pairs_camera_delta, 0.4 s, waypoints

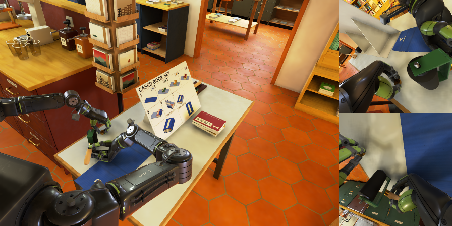R -341 162 949, -99 2 -12, -6 79 61, 14, tips 15 30 124, 24 59 125, 5 60 125, -10 43 56, -22 41 51. L -343 91 1093, -8 79 61, -97 9 -24, 12, tips 16 -36 122, 23 -63 125, 5 -62 124, -9 -40 58, -21 -40 53. Base. Camera 778, 7 -79 -61

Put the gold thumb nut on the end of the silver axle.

R: position x=+0 y=+2 z=+0 rotation rx=-0.1 ry=-0.1 rz=+0.2 grip=-14 thumb thumb_x=+2 thumb_y=+29 thumb_z=-12 index index_x=-3 index_y=-15 index_z=-7 middle middle_x=+1 middle_y=-13 middle_z=-6 ring ring_x=+0 ring_y=+0 ring_z=+0 little little_x=+1 little_y=-1 little_z=+1 | L: position x=+2 y=-16 z=-13 rotation rx=+1.6 ry=-14.2 rz=-10.8 grip=-12 thumb thumb_x=+1 thumb_y=-18 thumb_z=-7 index index_x=-2 index_y=+13 index_z=-4 middle middle_x=+0 middle_y=+9 middle_z=-4 ring ring_x=-1 ring_y=-2 ring_z=-2 little little_x=+0 little_y=-1 little_z=-2 | base forward=+0 left=+0 turn_left=+0.0
